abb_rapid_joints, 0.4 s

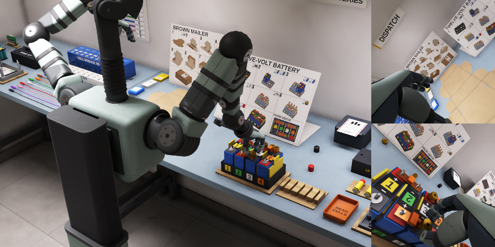R joints 148 16 10 141 27 29 13, 419 -242 128, 1 1 -100, 97 -25 1, 25, tips 13 21 104, 20 58 105, 5 59 105, -8 33 55. L joints 170 60 50 103 84 -19 -53, 434 360 400, 0 0 -100, -100 0 0, 81, tips 13 10 103, 18 -89 104, 3 -89 105, -11 -90 102. Torso joints 740. Base. Camera -822 -1018 1087, 66 57 -50, 63 -78 -6
T_ROB_R: MoveAbsJ [147.9,16.3,9.6,140.6,26.6,28.6,13.2], vmax, fine, tool0;
T_ROB_R: g_MoveTo 24.9;
T_ROB_R: Set_thumb [12.6,20.9,104.1];
T_ROB_R: Set_index [20.0,58.1,105.3];
T_ROB_R: Set_middle [5.2,58.6,105.4];
T_ROB_R: Set_ring [-8.2,33.4,55.3];
T_ROB_L: MoveAbsJ [169.8,59.8,50.3,102.9,84.3,-19.2,-53.1], vmax, fine, tool0;
T_ROB_L: g_MoveTo 80.6;
T_ROB_L: Set_thumb [12.6,10.3,103.3];
T_ROB_L: Set_index [17.7,-89.0,104.3];
T_ROB_L: Set_middle [3.4,-89.5,105.3];
T_ROB_L: Set_ring [-10.5,-90.1,102.1];
Set_torso [740.0];
Set_base [0.0,0.0,0.0];

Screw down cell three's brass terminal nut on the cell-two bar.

T_ROB_R: MoveAbsJ [153.9,40.5,-0.8,135.9,7.4,16.1,-50.1], vmax, fine, tool0;
T_ROB_R: g_MoveTo 24.7;
T_ROB_R: Set_thumb [12.7,20.7,104.1];
T_ROB_R: Set_index [20.0,58.2,105.2];
T_ROB_R: Set_middle [5.2,58.7,105.4];
T_ROB_R: Set_ring [-8.2,33.4,55.4];
T_ROB_L: MoveAbsJ [169.8,59.8,50.3,102.9,84.3,-19.2,-53.2], vmax, fine, tool0;
